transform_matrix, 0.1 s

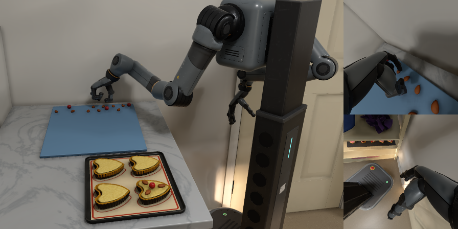R 152 -183 782, -54 4 -84, 83 20 -52, 96, tips 17 -13 122, 29 106 123, 6 107 125, -18 107 121. L 617 293 858, -1 0 -100, -85 -53 1, 11, tips 17 -27 107, 26 -66 109, 6 -44 75, -13 -40 67. Base. Camera -615 1225 1432, 60 -70 -38, -75 -66 4
right matrix: -0.143 0.832 -0.536 0.152 0.979 0.197 0.044 -0.183 0.142 -0.519 -0.843 0.782; gripper: 0.096; thumb: 0.017 -0.013 0.122; index: 0.029 0.106 0.123; middle: 0.006 0.107 0.125; ring: -0.018 0.107 0.121
left matrix: 0.534 -0.845 -0.008 0.617 -0.845 -0.534 -0.005 0.293 0.000 0.009 -1.000 0.858; gripper: 0.011; thumb: 0.017 -0.027 0.107; index: 0.026 -0.066 0.109; middle: 0.006 -0.044 0.075; ring: -0.013 -0.040 0.067
base: 0.000 0.000 0.000

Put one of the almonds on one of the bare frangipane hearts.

right matrix: -0.143 0.832 -0.536 0.152 0.979 0.197 0.044 -0.183 0.142 -0.518 -0.843 0.782
left matrix: 0.534 -0.846 -0.008 0.616 -0.846 -0.534 -0.005 0.294 0.000 0.009 -1.000 0.854; thumb: 0.018 -0.027 0.107; index: 0.025 -0.066 0.109
